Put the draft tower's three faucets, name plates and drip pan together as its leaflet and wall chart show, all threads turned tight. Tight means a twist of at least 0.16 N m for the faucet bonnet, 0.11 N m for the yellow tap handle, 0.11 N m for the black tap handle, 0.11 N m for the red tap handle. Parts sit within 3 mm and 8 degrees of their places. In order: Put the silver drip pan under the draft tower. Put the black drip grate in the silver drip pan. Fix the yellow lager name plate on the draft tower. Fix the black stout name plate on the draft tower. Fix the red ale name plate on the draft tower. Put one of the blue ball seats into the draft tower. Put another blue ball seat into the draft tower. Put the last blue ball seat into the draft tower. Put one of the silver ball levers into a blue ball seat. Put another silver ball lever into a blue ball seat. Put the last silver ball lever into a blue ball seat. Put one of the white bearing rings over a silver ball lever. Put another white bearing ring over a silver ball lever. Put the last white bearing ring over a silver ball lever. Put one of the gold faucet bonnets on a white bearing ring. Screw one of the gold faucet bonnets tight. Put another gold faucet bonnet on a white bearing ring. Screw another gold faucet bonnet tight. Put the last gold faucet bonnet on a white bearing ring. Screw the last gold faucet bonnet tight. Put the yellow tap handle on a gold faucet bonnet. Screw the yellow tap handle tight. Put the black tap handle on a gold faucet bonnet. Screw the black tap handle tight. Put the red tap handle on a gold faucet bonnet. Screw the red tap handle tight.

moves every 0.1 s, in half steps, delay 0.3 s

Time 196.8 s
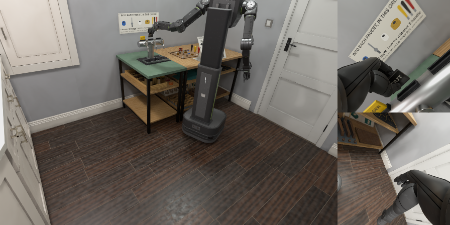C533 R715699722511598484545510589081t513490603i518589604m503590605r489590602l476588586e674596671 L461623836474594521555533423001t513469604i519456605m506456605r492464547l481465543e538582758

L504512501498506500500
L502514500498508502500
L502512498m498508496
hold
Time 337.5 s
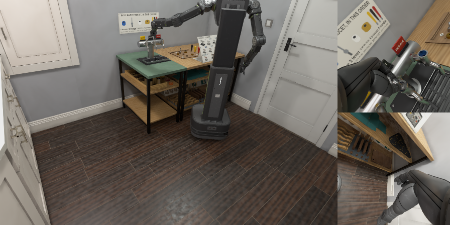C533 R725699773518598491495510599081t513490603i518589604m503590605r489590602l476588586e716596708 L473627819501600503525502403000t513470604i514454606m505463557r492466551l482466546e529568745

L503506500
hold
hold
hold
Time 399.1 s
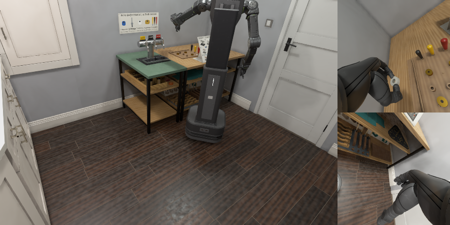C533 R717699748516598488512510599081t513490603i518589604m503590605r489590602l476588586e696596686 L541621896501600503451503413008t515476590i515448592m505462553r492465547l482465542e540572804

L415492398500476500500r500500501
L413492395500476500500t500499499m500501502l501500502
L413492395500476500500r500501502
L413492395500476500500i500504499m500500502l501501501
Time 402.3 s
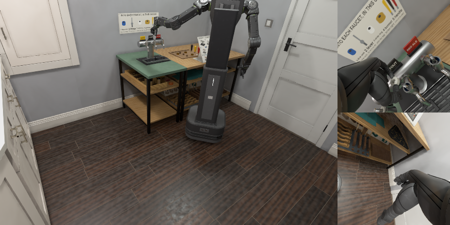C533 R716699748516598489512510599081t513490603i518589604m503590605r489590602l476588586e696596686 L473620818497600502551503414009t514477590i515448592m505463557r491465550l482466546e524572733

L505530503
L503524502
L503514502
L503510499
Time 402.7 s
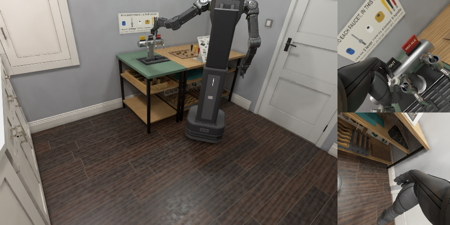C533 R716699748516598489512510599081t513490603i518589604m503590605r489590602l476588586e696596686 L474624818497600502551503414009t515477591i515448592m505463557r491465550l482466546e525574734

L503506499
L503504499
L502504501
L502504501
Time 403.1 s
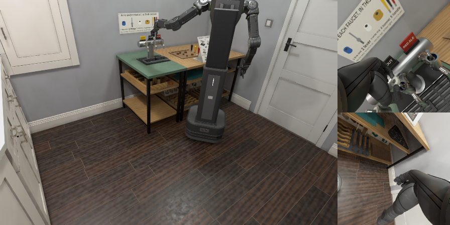C533 R716699748516598489512510599081t513490603i518589604m503590605r490590602l476588586e696596686 L474626819497600502551503414009t515477591i515448592m505463557r491465550l482466546e525574735

hold
hold
hold
L502508501500500496500
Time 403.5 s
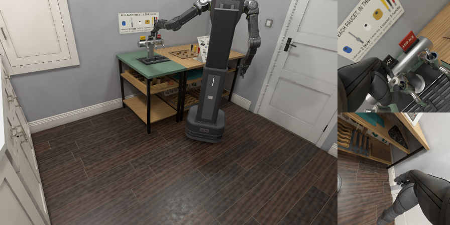C533 R716699748516598489512510599081t513490603i518589604m503590605r489590602l476588586e696596686 L474627819497600502551503414009t515477591i515448592m505463557r491465550l482466546e525575735

L500516500501500491500
L497524501502500489500
L497526501502500489500
L497524501501500491500
L500520500
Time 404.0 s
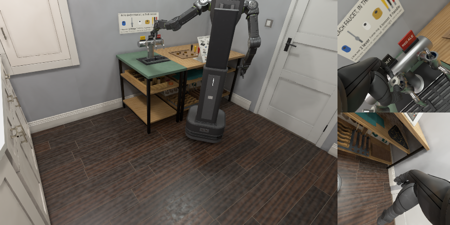C533 R716699748516598489512510599081t513490603i518589604m503590605r489590602l476588586e696596686 L474628819500600502551502414009t515477591i515448592m505463557r491465550l482466546e525575736

L503516499
L503510499
hold
hold
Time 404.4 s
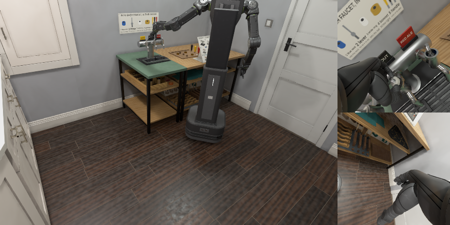C533 R716699748516598489512510599081t513490603i518589604m503590605r489590602l476588586e696596686 L473633819505600503551500414009t515477591i515448592m505463557r491465550l482466546e525576738

L502500501
hold
hold
L502498501
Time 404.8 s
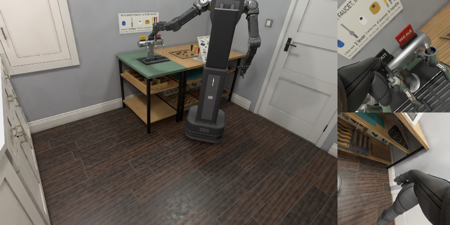C533 R716699748516598489512510599081t513490603i518589604m503590605r489590602l476588586e696596686 L473634819505600503551500414009t515477591i515448592m505463557r491465550l482466546e525576738

hold
hold
L500500500
hold
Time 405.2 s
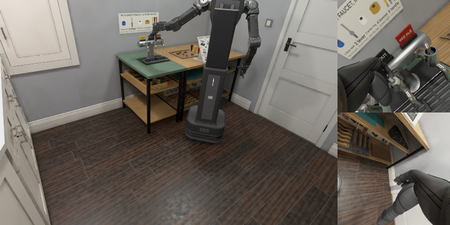C533 R716699748516598489512510599081t513490603i518589604m503590605r489590602l476588586e696596686 L473634819505600503551500414009t515477591i515448592m505463557r491465550l482466546e525576738

hold
hold
hold
hold
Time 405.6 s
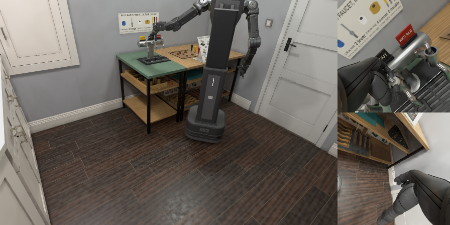C533 R716699748516598489512510599081t513490603i518589604m503590605r489590602l476588586e696596686 L473634819505600503551500414009t515477591i515448592m505463557r491465550l482466546e525576739

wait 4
Lt499499499i500502499
Lt499499500i500501500
Lt500501500i500499500
hold
Lt500502500i500498500
Lt500503500i500498500
Lt500505501i500496500
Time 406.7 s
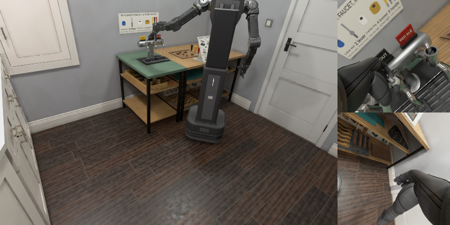C533 R716699748516598489512510599081t513490603i518589604m503590605r489590602l476588586e696596686 L473634819505600503551500414009t515477591i515447592m505463557r491465550l482466546e525576739

Lt499507500i499491500m500500502r500500502l500500501
Li498491500m500501504l500501503
Lt499500500i498495500m500500504r500500503
Lt500498500i499500500m500500503l501501502
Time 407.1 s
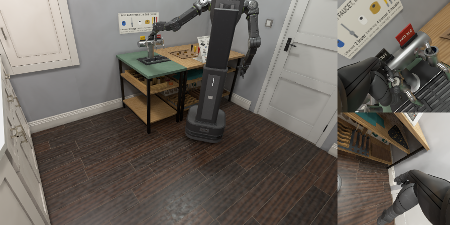C533 R716699748516598489512510599081t513490603i518589604m503590605r490590602l476588586e696596686 L473634819505600503551500414015t515482591i515444591m505463557r491465550l482466546e525576739

Li500502500r500500502l501500501
Lm500500501l501500501
L502490501l500500501
L502476501r500501501
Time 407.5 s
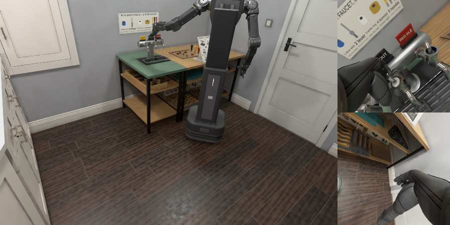C533 R716699748516598489512510599081t513490603i518589604m503590605r489590602l476588586e696596686 L473634819505600503551500414020t514483591i514438591m505463562r491465554l482467549e525576739

L503458499
L503448499
L503444499
L503448502
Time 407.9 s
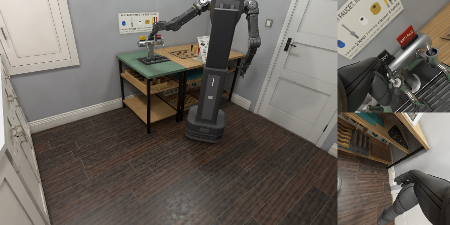C533 R716699748516598489512510599081t513490603i518589604m503590605r489590602l476588586e696596686 L473632819505600503551500414019t514483591i514439591m505463562r491466555l482467550e525576738

L502462501
hold
hold
hold
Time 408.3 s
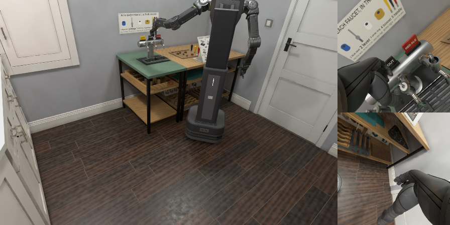C533 R716699748516598489512510599081t513490603i518589604m503590605r489590602l476588586e696596686 L473623819505600503551500414019t514483591i514439591m505463562r491466555l482467550e524573736

hold
L504498500t506497502i500495502m500500502
Lt526483502i500482507m499498518r500502508l501500502
Lt539467494i502460502m498468541r498490533l499499516
Lt535453481i504450489m498423531r494451544l492476536
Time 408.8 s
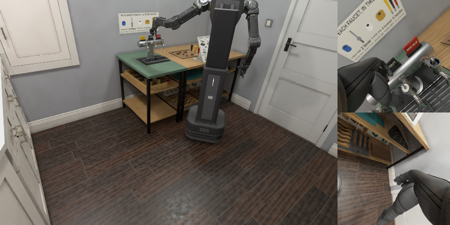C533 R716699748516598489512510599081t513490603i518589604m503590605r489590602l476588586e696596686 L473622819505600503551500414019t514483591i514439591m505463562r491466555l482467550e523572736

Lt514448471i507462484m499416506r494415519l483439526
Lt494460475i507485491m500444485l486435505
Lt490479486i505495495l489457488
Lt492494498i501503504m500498498
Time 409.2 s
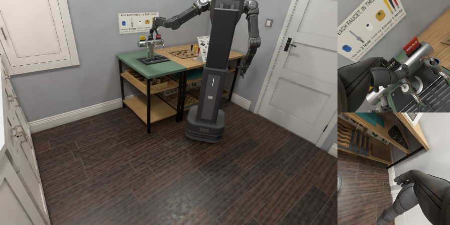C533 R716699748516598489512510599081t513490603i518589604m503590605r489590602l476588586e696596686 L473622819505600503551500414032t561435576i517386587m503395603r486420602l476443587e523572736

Lt496507506i494523517m500521512r501510506l499500500
Lt492519511i492551524m500565509r503550513l503522511
Lt484531509i494567515m501578481r505577489l511555504
Lt475537500i499554503m502559460r505565461l514560480
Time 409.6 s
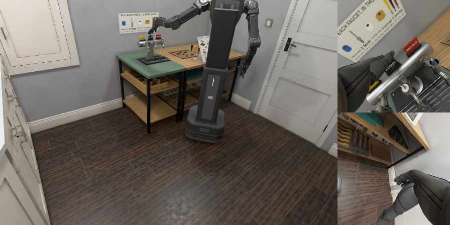C533 R716699748516598489512510599081t513490603i518589604m503590605r489590602l476588586e696596686 L473622819505600503551500414022t551415564i521384586m503378592r486384587l465400575e523572736

Lt478529496m502524465r503532457l510541464
Lt485517495i501510498r501506476l507513474
Lt494507497i500503499m500501494
Lt498503499i500504499l501500496
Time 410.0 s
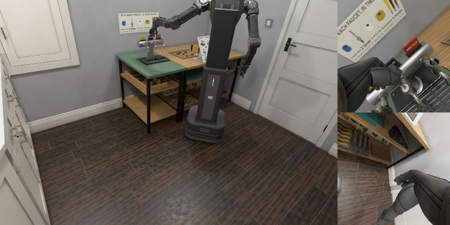C533 R716699748516598489512510599081t513490603i518589604m503590605r489590602l476588586e696596686 L473622819505600503551500414000t530449572i514453606m505461572r491465570l476463571e523572736

L506496502502506501500t499502499i500501500
L511492505504514500500t498502499i500501500l500500497
L529486511507524500500t499501499
L548482521509532501500t499500499
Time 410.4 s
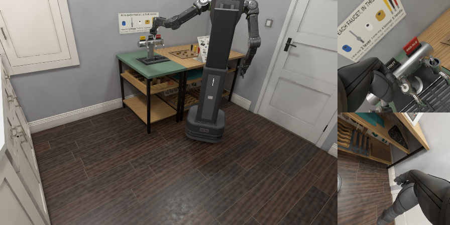C533 R716699748516598489512510599081t513490603i518589604m503590605r489590602l476588586e696596686 L473622819505600503551500414000t520461569i514460605m505463562r491466556l481468552e523572736

L574478533512536500500e504500490
L595476544512538500500
L610474551512536500500
L618474554510532499500
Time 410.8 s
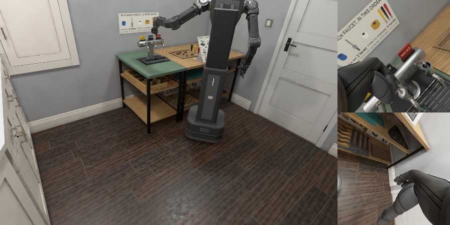C533 R716699748516598489512510599081t513490603i518589604m503590605r489590602l476588586e696596686 L478620821505600506538504408000t518463568i514460605m505463562r491466556l481468550e524573735

L621474556508528498500
L621474556507526500500
L621474556507524500500
L621476556507522500500
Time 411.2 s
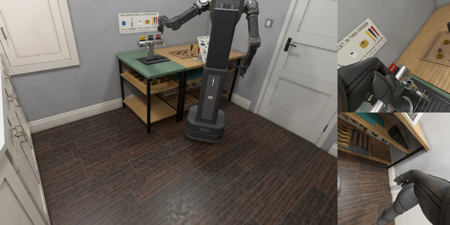C533 R716699748516598489512510599081t513490603i518589604m503590605r489590602l476588586e696596686 L496615830507599511519510402000t518463567i514460605m505463562r491466556l481468550e525573734

L619476555506520499500
L616478553506518499500
L606478549506518499500
L595482544506516499500
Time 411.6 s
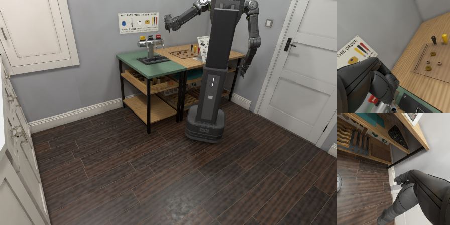C533 R716699748516598489512510599081t513490603i518589604m503590605r489590602l476588586e696596686 L518611841508599514504514401000t518463567i514460605m505463562r491466556l481468550e524575738

L581484537506516499500
L568486531506516499500
L546488520
L527494510
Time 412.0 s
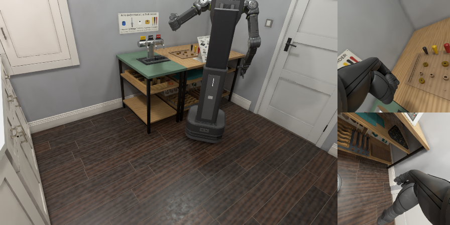C533 R716699748516598488512510599081t513490603i518589604m503590605r489590602l476588586e696596686 L533608848509598516496516401000t518463567i514460605m505463562r491466556l481468550e524576743

hold
L504498500
hold
hold
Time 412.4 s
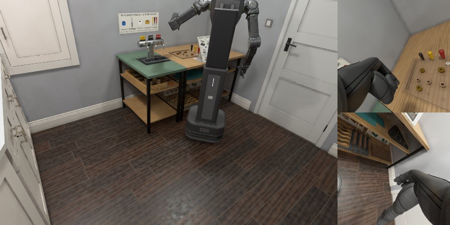C533 R717699748516598488512510599081t513490603i518589604m503590605r489590602l476588586e696596686 L540607851511598517490518402000t518463567i514460605m505463562r491466556l481468550e523576748

L500500500
R502506501e500506500 L500506500e496498500
R502514501e500516500 L501514498e496508500
R500526500e498526499 L503524499e496522500
R501536498e499536497 L503534499e499536502
R501546498e500546500 L502544501e499546502
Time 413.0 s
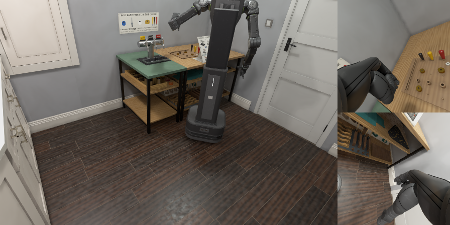C533 R717700748516598489512510599081t513490603i518589604m503590605r489590602l476588586e696596686 L540607851511598517490518402000t518463567i514460605m505463562r491466556l481468550e523576748

R503556499e501554503 L502554501e500552500
R502566501e499560509 L502564501e503556499
R500562500e498558506 L503560499e503556499
R500556500e499554502 L503556499e501554498
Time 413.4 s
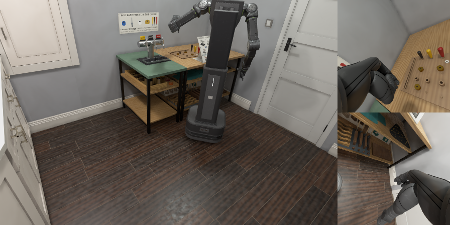C533 R717706748516598488512510599081t513490603i518589604m503590605r489590602l476588586e696601686 L540614851511598517490518402000t518463567i514460605m505463562r491466556l481468550e523581748

R500554500e499554502 L501554498e500554500
R503552499e500552500 L501552498e500552500
R503554499e502552501 L501552498e500552500
R503552499e501552498 L503550499e500552500
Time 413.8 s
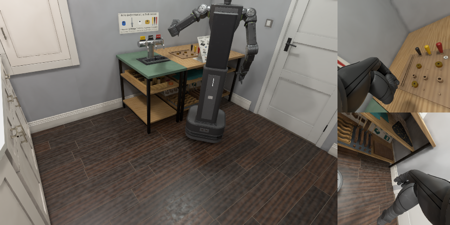C533 R716718748516598489512510599081t513490603i518589604m503590605r489590602l476588586e696613687 L540625851511598517490518402000t518463567i514460605m505463562r491466556l481468550e523593748

R500554500e500554500 L503552499e500554500
R500554500e500554500 L502554501e500554500
R500554500e500554500 L500552500e500554500
R500554500e500554500 L500554500e500554500
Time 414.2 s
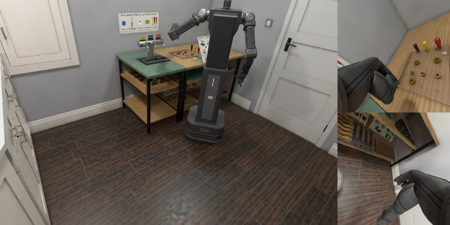C533 R717727748516598489512510599081t513490603i518589604m503590605r489590602l476588586e696622687 L540634851511598517490518402000t518463567i514460605m505463562r491466556l481468550e523602748

R502552501e500554500 L503550499e500554500
R503554499e500554500 L503552499e500554500
R501552498e501552498 L503550499e500552500
R501554498e500552500 L501552498e500552500
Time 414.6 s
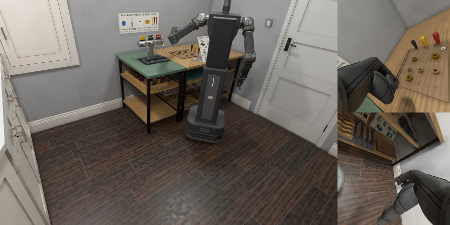C533 R716735748516598489512510599081t513490603i518589604m503590605r489590602l476588586e696629687 L540642851511598517490518402000t518463567i514460605m505463562r491466556l481468550e523609748

R500550500e501552498 L501548498e500552500
R502554501e500554500 L500552500e500554500
R502554501e500554500 L502552501e499554502
R500554500e500554500 L502554501e499554502
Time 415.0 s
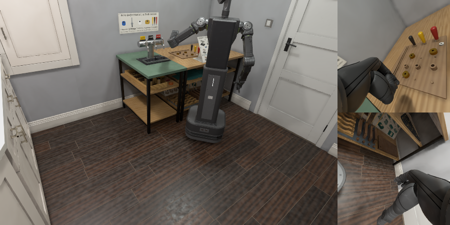C533 R717744748516598488512510599081t513490603i518589604m503590605r489590602l476588586e696638687 L540651851511598517490518402000t518463567i514460605m505463562r491466556l481468550e523618748

R500554500e500554500 L503552499e500554500
R501554498e500554500 L503554499e500554500
R501552498e500554500 L501552498e500554500
R500552500e500552500 L500552500e500552500
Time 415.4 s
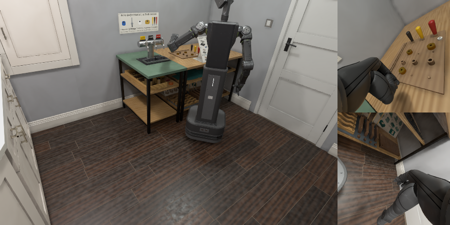C533 R717753748516598489512510599081t513490603i518589604m503590605r489590602l476588586e696647687 L540660851511598517490518402000t518463567i514460605m505463562r491466556l481468550e523627748

R500548500e499550497 L500546500e500550500
R500542500e500548493 L502540501e497548501
R503532499e501538491 L503530499e497540501
R503522499e502526494 L503520499e497528501
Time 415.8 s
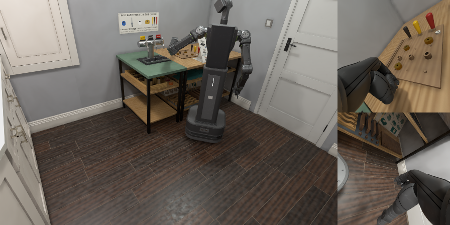C533 R716762748516598489512510599081t513490603i518589604m503590605r489590602l476588586e696656687 L540669851511598517490518402000t518463567i514460605m505463562r491466556l481468550e523636748

hold
hold
R500502500
hold
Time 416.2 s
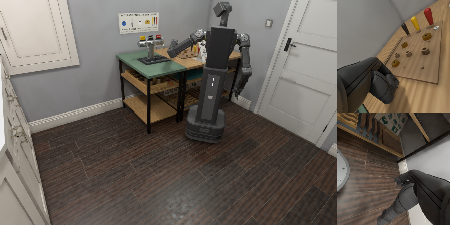C533 R717767748516598489512510599081t513490603i518589604m503590605r489590602l476588586e696663686 L540674851511598517490518402000t518463567i514460605m505463562r491466556l481468550e522643748

hold
L506490502503510499500
L517482506504518500500
L544476521509528501500
L574476533509532501500
L600478547510534499500
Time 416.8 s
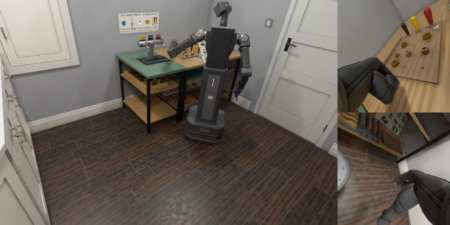C533 R717767748516598489512510599081t513490603i518589604m503590605r489590602l476588586e696664686 L541674851511598517489519402000t518463567i514460605m505463562r491466556l481468550e522643748

L616482553509532501500
L623486557507528500500
L625488556507524500500
L624492558508520498500e524508596
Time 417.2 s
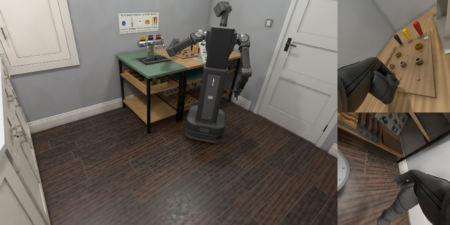C533 R717767748516598489512510599081t513490603i518589604m503590605r489590602l476588586e696664686 L551670856514597520472523407000t518463567i514460605m505463562r491466556l481468550e520641755

L624494558508520498500e541528595
L626496559508522498500e559544593
L627498558508524498500
L622502554510526499500
